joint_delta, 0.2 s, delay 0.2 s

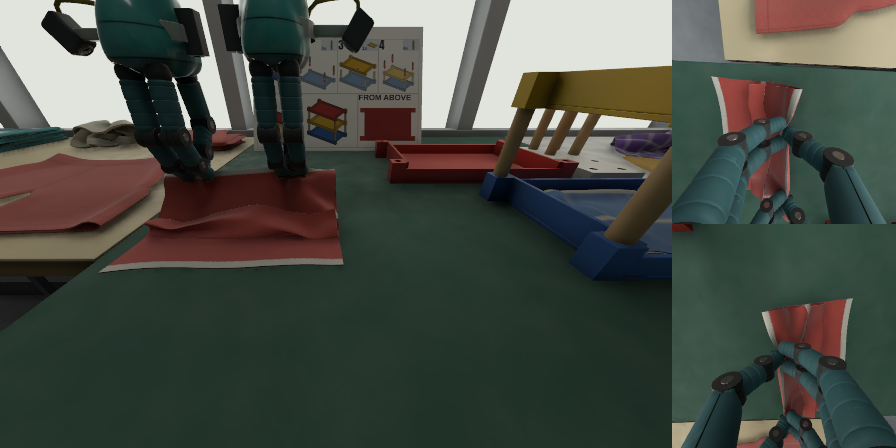R joints 115 32 -77 96 -87 87 87, 445 52 69, 0 0 -100, -100 -2 0, 0, tips 0 -8 147, 12 2 147, -12 4 148. L joints 114 69 -87 119 -84 78 74, 441 160 66, 0 0 -100, 100 0 0, 0, tips 0 7 147, 12 -6 148, -12 -4 147. Torso joints 398. Base. Head 0 32. Camera 187 0 145, 85 0 -53, 0 -100 0

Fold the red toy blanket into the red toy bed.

R506501505500507506500500t500510496i500492496m500491495 L508503507498512510497501t500489495i500510496m500507497 B500500500
